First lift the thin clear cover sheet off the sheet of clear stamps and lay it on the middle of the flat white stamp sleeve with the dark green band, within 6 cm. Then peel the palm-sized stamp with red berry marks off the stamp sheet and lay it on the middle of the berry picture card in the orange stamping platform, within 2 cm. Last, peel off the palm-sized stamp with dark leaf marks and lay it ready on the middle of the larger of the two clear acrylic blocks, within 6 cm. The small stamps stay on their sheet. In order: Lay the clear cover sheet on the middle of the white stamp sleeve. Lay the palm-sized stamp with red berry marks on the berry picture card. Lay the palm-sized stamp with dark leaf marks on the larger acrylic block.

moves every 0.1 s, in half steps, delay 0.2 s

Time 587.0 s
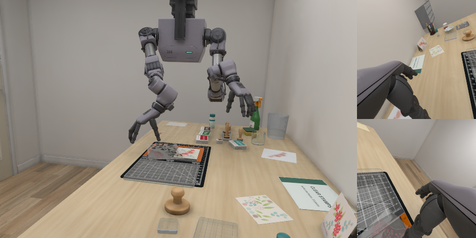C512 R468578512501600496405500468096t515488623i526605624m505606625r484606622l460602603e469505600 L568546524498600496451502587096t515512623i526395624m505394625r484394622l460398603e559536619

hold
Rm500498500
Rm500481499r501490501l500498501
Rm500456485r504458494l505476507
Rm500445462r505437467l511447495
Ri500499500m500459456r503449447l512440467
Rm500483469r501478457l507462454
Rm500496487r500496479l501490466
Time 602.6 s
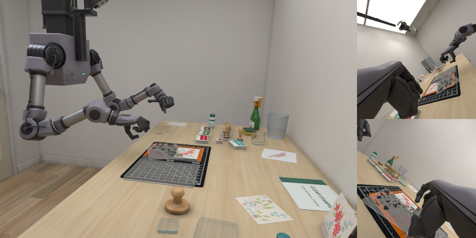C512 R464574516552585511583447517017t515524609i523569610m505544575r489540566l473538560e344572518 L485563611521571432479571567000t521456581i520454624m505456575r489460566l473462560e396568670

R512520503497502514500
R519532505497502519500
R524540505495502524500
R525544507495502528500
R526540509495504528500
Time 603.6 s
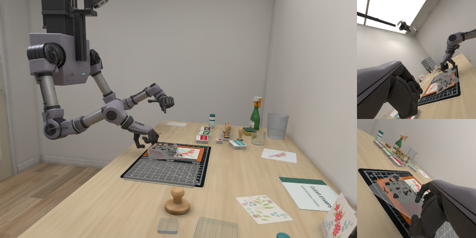C512 R471589518525597504595475517017t515524609i523569610m505544575r489540566l473538560e363574531 L485564611521571432479571567000t521456581i520454624m505456575r489460566l473462560e396568670

hold
R503508501499500503500
R506516499501500506500
R509522500500500509500
R509522500499500507500
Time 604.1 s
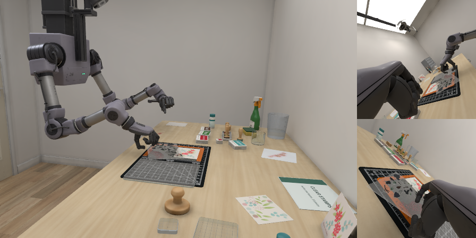C512 R472590519523597504596477517017t515524609i523569610m505544575r489540566l473538560e364574532 L485564611521571432479571567000t521456581i520454624m505456575r489460566l473462560e396568670

R507522501498500505500
R503518501500500504500
R500514500
R500508500
hold
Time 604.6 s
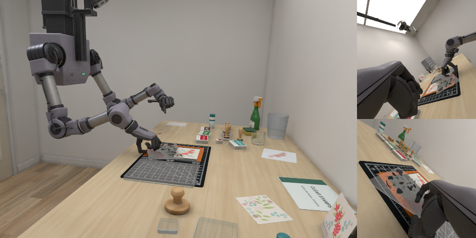C512 R473595519517598504597483517017t515524608i523569610m505544575r489540566l473538560e367573534 L485564611521571432479571567000t521456581i520454624m505456575r489460566l473462560e396568670

R500506500
Rt500499501
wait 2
R501502502499500503500
R501498502498500505500
R505498502498500505500
R509498500500500504500
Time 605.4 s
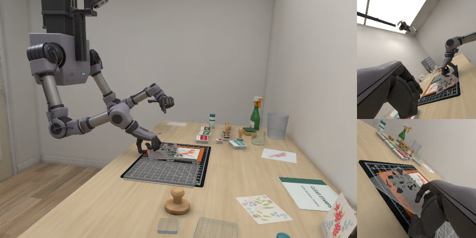C512 R473595519515599503597484517017t515524608i523569610m505544575r489540566l473538560e368573534 L485564611521571432479571567000t521456581i520454624m505456575r489460566l473462560e396568670

R510498502
R510498502
R507500501
R507500501
R504498500500500496500
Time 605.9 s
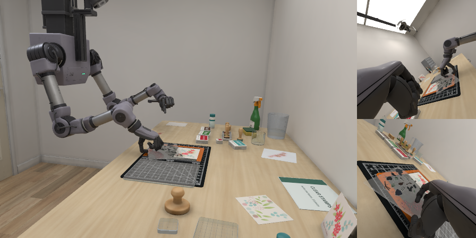C512 R475595519513599503598487517018t515524609i523569610m505544575r489540566l473538560e371572535 L485564611521571432479571567000t521456581i520454624m505456575r489460566l473462560e396568670

R502496499500500491500
R497492499503500486500
R500488500505500481500
R503486501504500474500
R503484501504500470500
